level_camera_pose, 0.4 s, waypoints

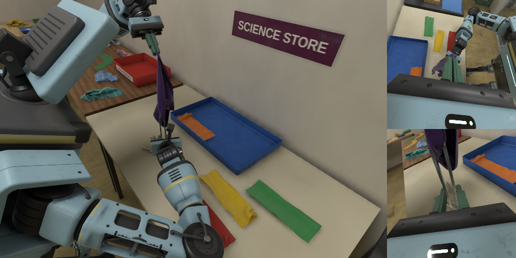R -112 594 696, -22 36 91, 97 1 23, 22. L -126 254 763, 38 65 -65, -86 -1 -51, 2. Base. Camera 714, 1 62 79, 100 -2 0
R472649424478536591597501523022 L468563441538565435414499449002 B500500500

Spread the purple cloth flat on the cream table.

R472650424478537590597501523014 L468563441539565434414500449000
